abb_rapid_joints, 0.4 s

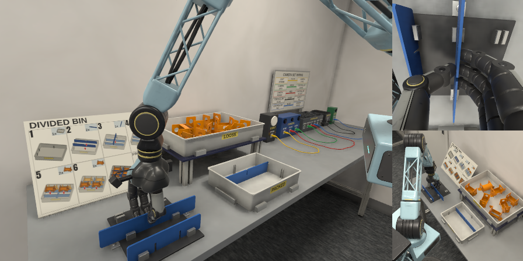R joints -36 51 -2 102 -2 25 54, 622 364 53, 5 -2 -100, 95 -29 6, 0, tips 0 -12 175, 30 9 177, 0 9 177, -30 8 178. Torso joints 604. Camera 232 717 454, 54 -79 -28, -82 -58 4
MoveAbsJ [-35.8,51.1,-2.3,102.4,-2.5,24.6,53.8], vmax, fine, tool0;
g_MoveTo 0.0;
Set_thumb [0.0,-12.4,175.1];
Set_index [30.3,9.2,177.2];
Set_middle [0.0,8.8,177.4];
Set_ring [-30.3,8.1,178.2];
Set_torso [603.6];

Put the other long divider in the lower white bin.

MoveAbsJ [-35.6,46.4,-2.3,104.1,-2.3,27.6,53.2], vmax, fine, tool0;
g_MoveTo 0.3;
Set_thumb [0.0,11.8,161.5];
Set_index [30.3,-2.8,172.4];
Set_middle [0.0,-4.3,171.7];
Set_ring [-30.3,-6.9,172.0];
